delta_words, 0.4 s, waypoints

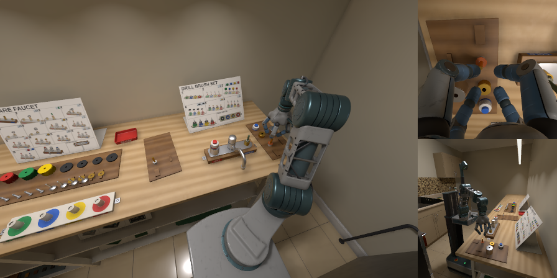R 358 563 573, 0 100 1, -88 0 47, 39, tips 0 -29 158, 28 0 157, 0 29 158, -29 0 158. Base. Head -16 47. Camera 684, 0 73 68, 100 0 0

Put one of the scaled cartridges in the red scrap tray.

R left 80 up 31 near 10 tipaway 0t500499500i499500500m500501500r499500500 B500500500 E501500
